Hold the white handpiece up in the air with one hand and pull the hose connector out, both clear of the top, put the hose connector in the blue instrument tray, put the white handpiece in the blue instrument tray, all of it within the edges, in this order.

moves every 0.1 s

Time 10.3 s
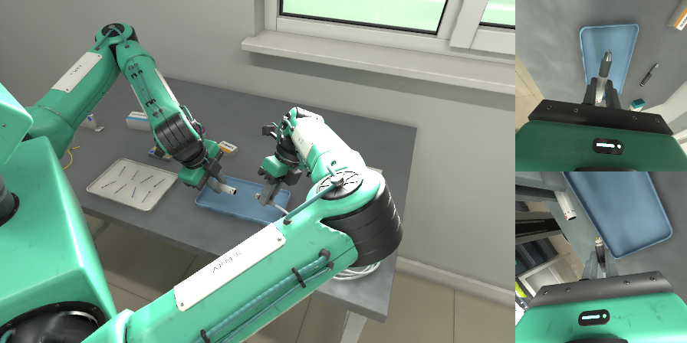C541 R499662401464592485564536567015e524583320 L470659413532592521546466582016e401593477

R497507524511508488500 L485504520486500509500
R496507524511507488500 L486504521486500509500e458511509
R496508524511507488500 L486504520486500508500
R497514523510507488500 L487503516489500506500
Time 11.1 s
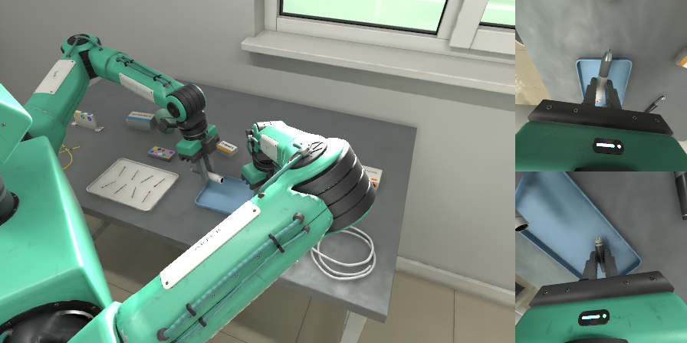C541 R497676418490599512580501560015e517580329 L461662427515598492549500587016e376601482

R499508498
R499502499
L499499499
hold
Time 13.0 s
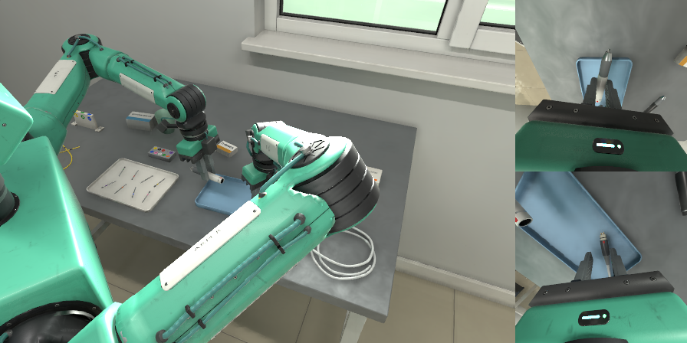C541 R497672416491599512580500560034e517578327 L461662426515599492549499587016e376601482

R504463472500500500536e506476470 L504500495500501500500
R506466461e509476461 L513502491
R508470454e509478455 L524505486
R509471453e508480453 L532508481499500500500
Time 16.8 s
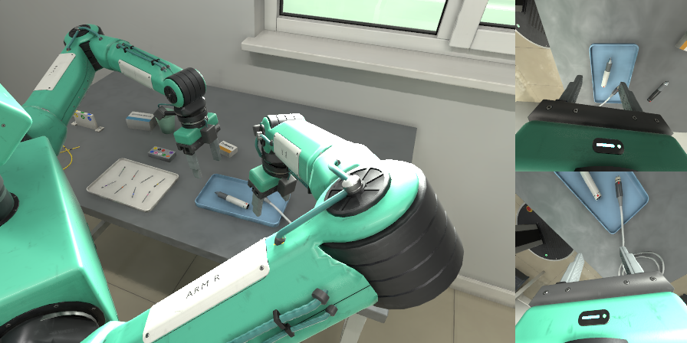C541 R502649386491599512580500560070e522560294 L463649419515598490550501587069e381594480

hold
hold
L500499498
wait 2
L500499499
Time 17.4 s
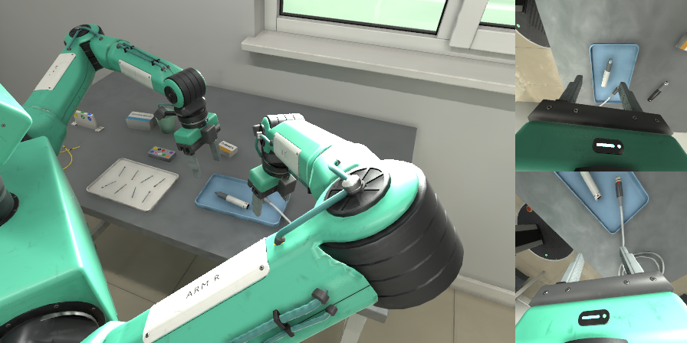C541 R502649386491599512580500560070e522560294 L463649419515598490550501587069e381594480

hold
hold
hold
hold
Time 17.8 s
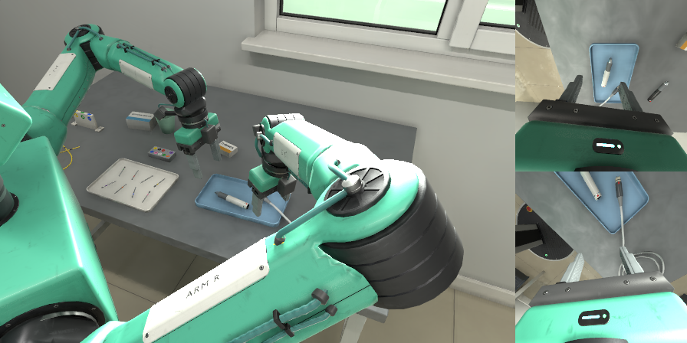C541 R502649386491599512580500560070e522560294 L463649419515598490550501587069e382594480

hold
hold
hold
hold
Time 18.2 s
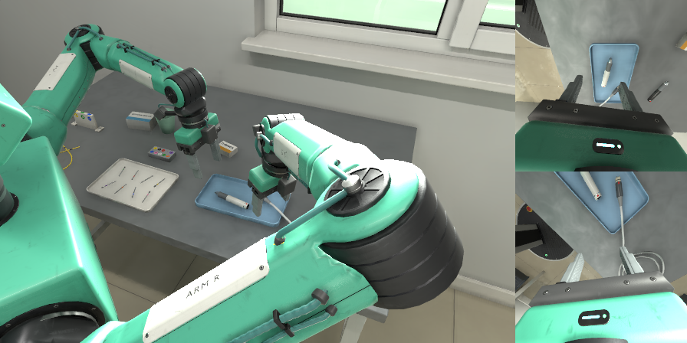C541 R502649386491599512580500560070e522560294 L463649419515598490550501587069e382594480

done
